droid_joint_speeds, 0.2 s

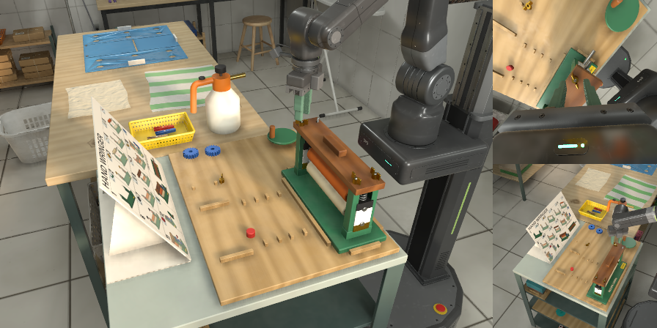R joints -14 19 100 0 61 63, 451 28 229, 0 0 -100, -76 -65 0, 32. Torso joints 529. Base. Camera 873 911 741, -24 -79 -57, -95 30 -2

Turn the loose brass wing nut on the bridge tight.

[0.01, 0.06, 0.06, 0.00, -0.12, -0.15, 0.71, 0.000, 0.000, 0.000, 0.00]
